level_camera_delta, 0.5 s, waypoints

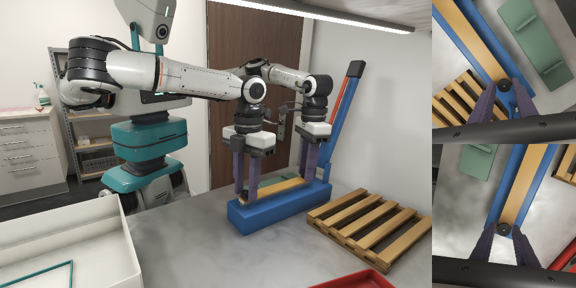R 75 295 497, 1 100 0, 66 0 -75, 36. L 273 295 604, 0 100 -1, -3 1 100, 36. Base. Camera 398, 0 31 95, 100 1 0

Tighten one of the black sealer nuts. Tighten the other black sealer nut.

R500501500500466501484 L499501500500466500484 B500500500
